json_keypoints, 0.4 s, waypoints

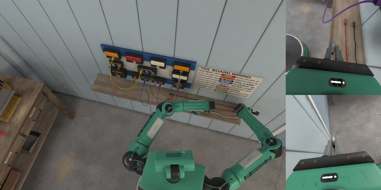R 670 -507 55, 3 -71 -71, -100 -4 0, 11. L 642 -3 63, 4 71 -70, 100 -5 0, 11. Base. Camera -92 14 1713, 41 20 -89, 29 -95 -8
{"right": {"points": [666.5, -422.6, 140.1, 686.0, -506.6, 55.2, 655.0, -508.0, 55.1]}, "left": {"points": [637.8, -88.1, 146.9, 657.7, -3.6, 62.6, 626.7, -2.1, 62.5]}, "base": [0.0, 0.0, 0.000]}

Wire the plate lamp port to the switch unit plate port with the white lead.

{"right": {"points": [609.6, -397.5, 213.3, 651.3, -467.2, 124.4, 632.2, -473.0, 122.3]}, "left": {"points": [538.6, -97.7, 216.5, 581.8, -26.4, 129.6, 563.3, -18.7, 129.1]}, "base": [0.0, -0.1, 0.000]}
